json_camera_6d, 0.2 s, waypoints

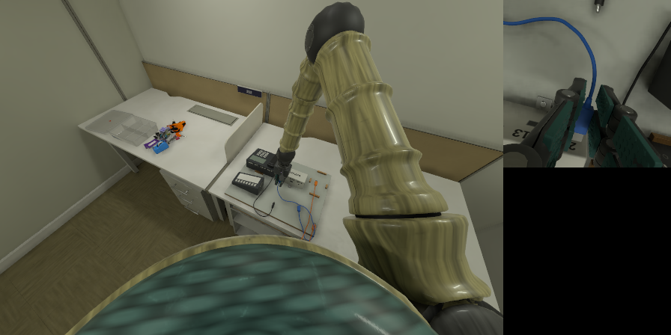R 164 80 976, 0 64 77, -88 -36 30, 15. Camera 899, 0 -64 -77
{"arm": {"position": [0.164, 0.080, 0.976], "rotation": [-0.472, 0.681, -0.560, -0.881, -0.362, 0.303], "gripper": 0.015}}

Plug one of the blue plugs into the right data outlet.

{"arm": {"position": [0.172, 0.084, 0.973], "rotation": [-0.471, 0.683, -0.559, -0.882, -0.361, 0.302], "gripper": 0.007}}
